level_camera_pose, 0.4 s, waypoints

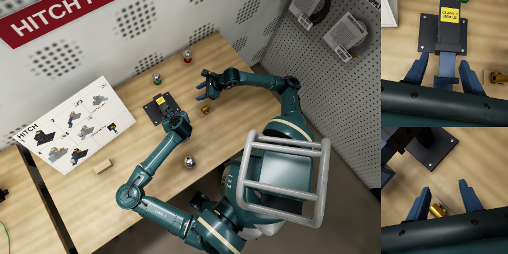R 54 1052 520, -61 79 3, 5 -1 100, 49. L -79 1032 391, -28 80 53, 90 2 44, 54. Base. Camera 1179, 1 95 31, 100 -1 0
R513763380439579503505499600049 L480758348472580553590502544054 B500500500

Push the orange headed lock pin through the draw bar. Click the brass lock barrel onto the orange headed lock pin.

R522770373447581474456500590049 L466760328494579561599510496052
